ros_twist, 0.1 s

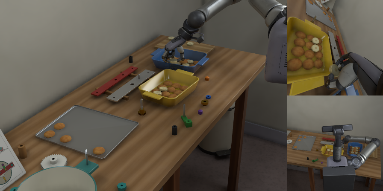R 495 -91 90, -1 -1 -100, 90 43 -1, 17, tips 13 18 90, 14 59 91, 6 36 59, -8 34 53. Base. Camera 131 1431 822, 27 -83 -49, -95 -30 -3

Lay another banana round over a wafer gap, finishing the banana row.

twist: {linear: {x: 0.001, y: 0.125, z: -0.039}, angular: {x: -0.05, y: -0.07, z: 0.05}}
gripper: {position: 0.016}
thumb: {thumb_x: 0.000, thumb_y: 0.000, thumb_z: 0.000}
index: {index_x: 0.000, index_y: 0.000, index_z: 0.000}
middle: {middle_x: 0.000, middle_y: 0.000, middle_z: 0.000}
ring: {ring_x: 0.000, ring_y: 0.000, ring_z: 0.000}
cmd_vel: {linear: {x: 0.000, y: 0.000}, angular: {z: 0.00}}
